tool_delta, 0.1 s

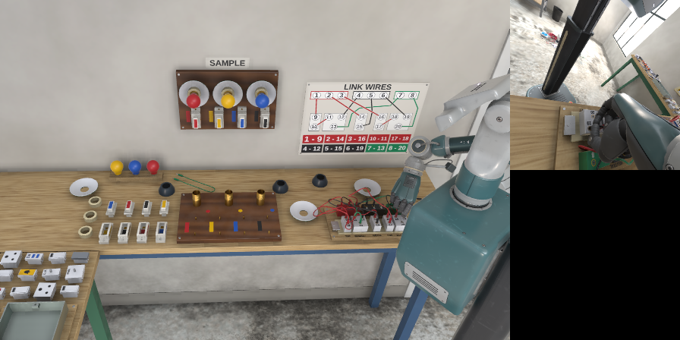R 519 1011 1050, -3 100 -3, -45 -4 -89, 0, tips 18 41 105, 19 53 106, 6 45 63, -10 43 56, -22 41 51. Base. Camera 1916, 2 63 78, 100 -3 0

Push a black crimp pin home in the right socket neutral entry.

R500500498500500500501t504525482i506475481m500500500r500499500l501500500 B500500500
